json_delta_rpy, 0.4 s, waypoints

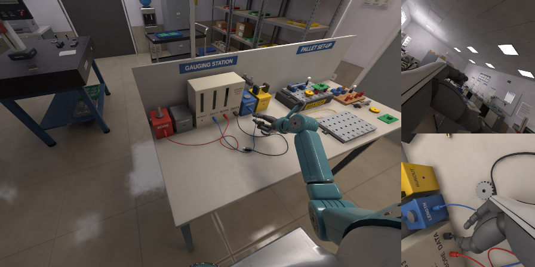R 552 -479 89, 94 34 -9, 4 -35 -94, 11, tips 15 28 125, 15 66 126, 6 43 75. L 142 417 633, 99 12 -4, 10 -92 -37, 96, tips 15 12 123, 21 -106 124, 4 -106 125. Base. Head -22 45. Camera 134 -31 543, 66 -27 -71, -38 -93 0

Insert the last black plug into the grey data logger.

{"right": {"position": {"x": -47.4, "y": 6.2, "z": -3.4}, "rotation": {"roll": -23.1, "pitch": -4.8, "yaw": 17.6}, "thumb": {"thumb_x": -0.2, "thumb_y": 0.1, "thumb_z": 0.0}, "index": {"index_x": -0.1, "index_y": 0.2, "index_z": 0.0}, "middle": {"middle_x": -0.1, "middle_y": -0.2, "middle_z": -0.2}}, "base": {"forward": 0.1, "left": 0.0, "turn_left": 0.0}}
